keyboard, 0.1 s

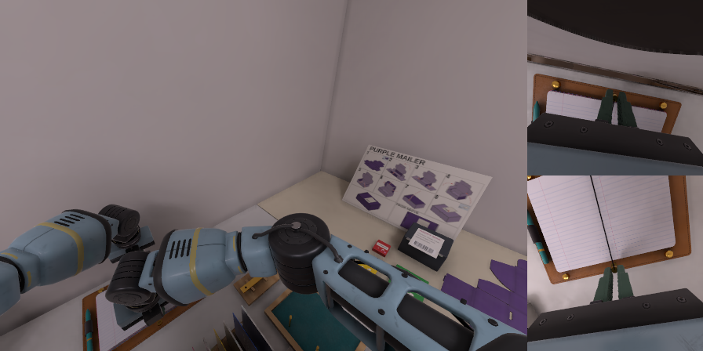R -269 544 256, -15 97 17, 78 1 63, 10. L -405 550 418, -15 97 17, 77 0 63, 10. Base. Camera 596, 0 49 87, 100 0 0

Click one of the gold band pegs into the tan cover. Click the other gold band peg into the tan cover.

R> a1 f5 x10 L> x10
